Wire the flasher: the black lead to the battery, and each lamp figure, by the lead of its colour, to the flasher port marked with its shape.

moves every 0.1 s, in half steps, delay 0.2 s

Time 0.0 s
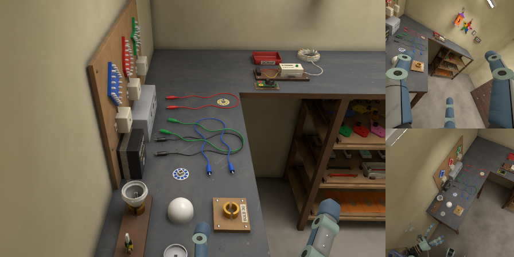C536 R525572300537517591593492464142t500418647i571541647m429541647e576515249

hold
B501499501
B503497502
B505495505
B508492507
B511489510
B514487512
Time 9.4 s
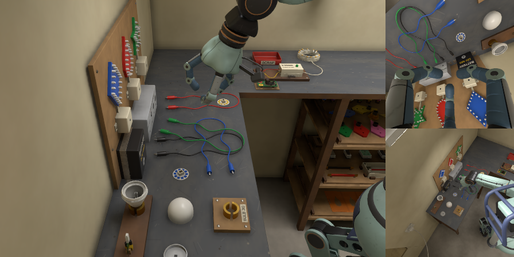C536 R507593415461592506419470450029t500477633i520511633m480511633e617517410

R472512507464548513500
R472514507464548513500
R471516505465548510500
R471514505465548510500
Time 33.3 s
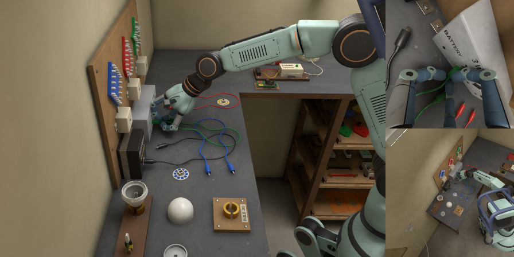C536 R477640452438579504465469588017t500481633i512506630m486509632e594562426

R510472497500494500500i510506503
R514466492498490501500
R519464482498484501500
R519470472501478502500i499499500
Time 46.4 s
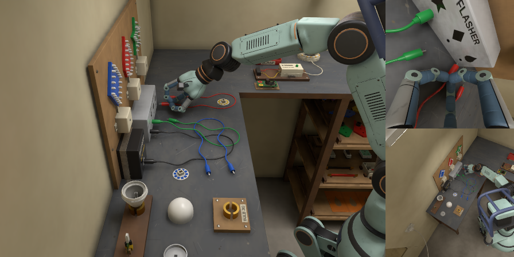C536 R482639478429571507472464589001t500490632i506502630m494506633e596564432

hold
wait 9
R499500498500504497500
R496500498499512493500
R492500496499516493500
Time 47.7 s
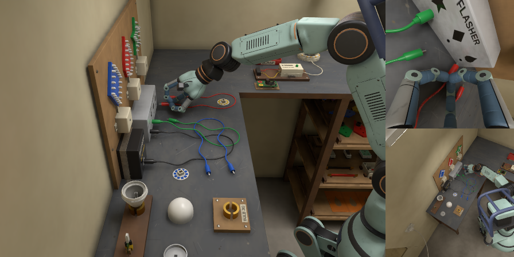C536 R482639478429571506472464589001t500490632i506502630m494506633e596564432

R489500499
R489498499
R490500500
R490500500
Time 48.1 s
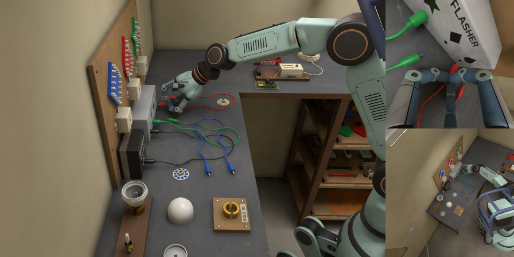C536 R480639477433573512478465591001t500490632i506502630m494506633e595564431

R487500500
R487502500t500510493i490495493m513489488
R487502500t500512492i488494491m515489486
R484502500t500513491i487493490m516488484
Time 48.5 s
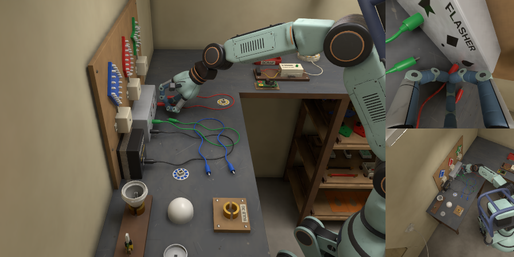C536 R478639477433573512478465591001t500490632i506502630m494506633e593565432

R482502499t500513490i487493489m517487483
R484502500t500514490
hold
R487502500
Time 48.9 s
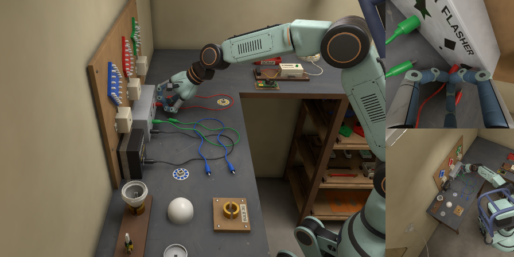C536 R477639477433574512478465591001t500490632i505502630m493507633e592566432

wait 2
R493502501t500512491i488494490m516488484
R498502501t500503496i497499497m506494492
R498502501t500492499i509506501m493502497
R500502500t500487501i514509503m487505499
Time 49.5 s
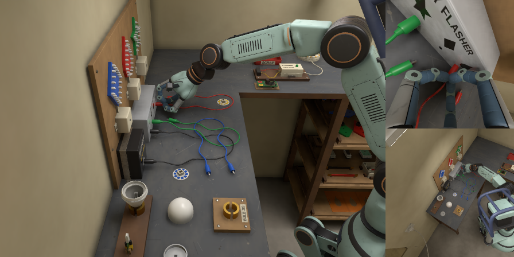C536 R477639477433573512478465591001t500490632i505502630m493507633e592566432

R503500500t500487502i515509504m485506501
R504498499i512508504m490505502
R506492501t500498500i506504501m496502501
R507484499i504503501
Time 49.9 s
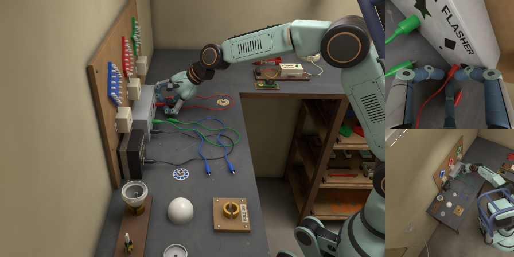C536 R477640477433573512478465591028t500477633i517510632m480511633e592566432

R512474498500502500500i503501501
R518468493500504497500i500499500
R525464480499506496500i499499500
R529466466498508494500
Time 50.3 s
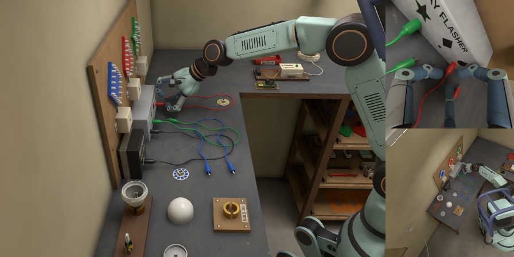C536 R479635477433573513479465591031t500477633i521513633m480512633e594564431

R532476451497512493500
R531490439498514491500
R524508440498512491500
R516524449497510493500
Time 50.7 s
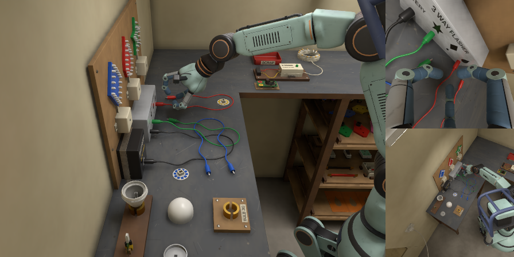C536 R486629469438576516485467593030t500477632i520512633m480512633e601559426

R503534469498508494500
R496534488
R495528497499502498500
R494520499
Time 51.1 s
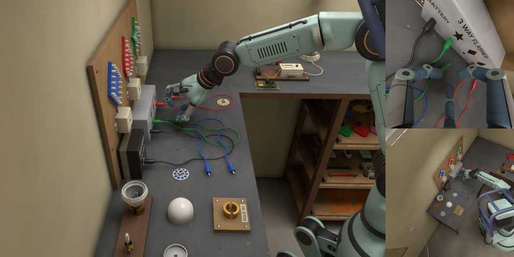C536 R489635460443579520490469594030t500477632i520512633m480512633e604557423

hold
hold
hold
hold
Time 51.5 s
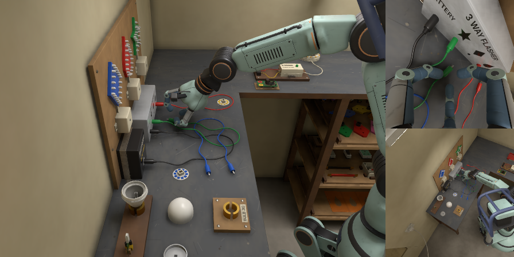C536 R488638459443580520490469595030t500477632i520512633m480512633e602558423

R502508499t500504500i496498500m504497500
R500518497500502500500
R500522497t500504500i496497500m505497500
R500522497t500504500i496497500m505498500
R500516500i496497500m505498500
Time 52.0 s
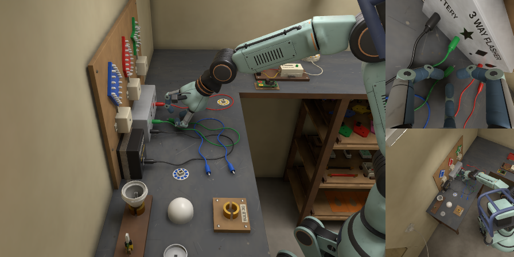C536 R488640459443580520491469595025t500480632i518510633m482510633e601558423

R500510500t500503500i495498500m505498500
R501508502t500504500i495498500m505497500
R500508503t500504500i495498500m505497500
R500508503t500504500i495497500m505497500
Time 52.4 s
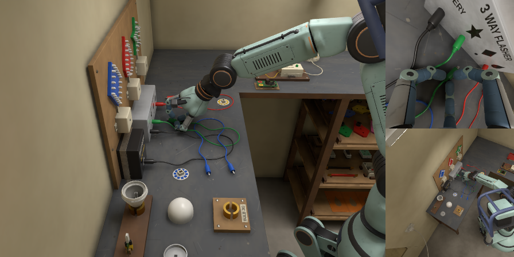C536 R488643459443580520491470595015t500484633i514507633m487508633e600559424

Rt500505500i495497500m505497500
Rt500505500i500499500m502498500
Rt500501499i498499498m502498498
Rt500505496i493496495m507496494
